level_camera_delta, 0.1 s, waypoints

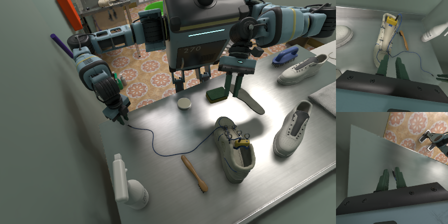R -259 623 430, 0 100 0, 52 0 86, 18. L 188 453 407, -18 72 -67, -98 -20 6, 22. Base. Camera 1560, -7 80 60, 100 8 0

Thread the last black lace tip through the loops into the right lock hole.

R500508500500500500500 L500499499500499501500 B500500500
